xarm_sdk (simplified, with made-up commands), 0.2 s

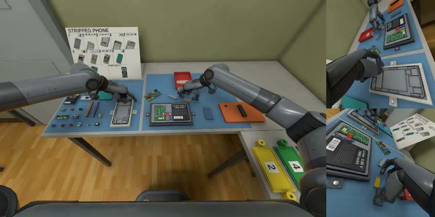R 619 -146 813, -1 1 -100, 39 92 1, 27, tips 17 17 107, 27 76 109, 6 44 75, -13 40 67. L 542 202 861, -3 5 -100, -53 85 6, 0, tips 35 -77 95, 30 -110 121, 6 -40 65, -13 -38 59. Base. Head 0 52. Camera 126 -1 1339, 62 0 -78, -1 -100 0
right.set_servo_cartesian([619.2, -145.7, 812.7, 179.4, -0.6, 157.1])
right.set_gripper_position(236)
right.move_thumb(17.3, 16.7, 107.4)
right.move_index(26.6, 75.9, 108.7)
right.move_middle(5.6, 43.8, 74.9)
right.move_ring(-13.1, 40.3, 66.7)
left.set_servo_cartesian([541.9, 201.9, 860.6, 176.5, 0.0, -147.9])
left.set_gripper_position(0)
left.move_thumb(35.2, -77.2, 94.8)
left.move_index(29.6, -110.4, 120.8)
left.move_middle(5.6, -40.2, 64.8)
left.move_ring(-13.0, -37.6, 59.1)
base.move(0.0, 0.0, 0.0)
head.move(-0.3, 51.6)

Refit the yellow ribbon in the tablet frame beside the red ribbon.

right.set_servo_cartesian([619.1, -145.3, 812.5, 179.5, -0.5, 157.1])
right.set_gripper_position(233)
right.move_thumb(17.3, 16.5, 107.3)
right.move_index(26.8, 75.0, 109.1)
right.move_middle(5.6, 43.9, 74.6)
right.move_ring(-13.2, 40.2, 66.8)
left.set_servo_cartesian([541.9, 202.0, 860.4, 176.5, 0.0, -147.9])
left.move_thumb(35.7, -77.2, 94.8)
left.move_index(29.8, -109.8, 120.7)
left.move_middle(5.6, -39.9, 65.4)
left.move_ring(-12.8, -37.5, 59.6)
head.move(-0.3, 51.4)
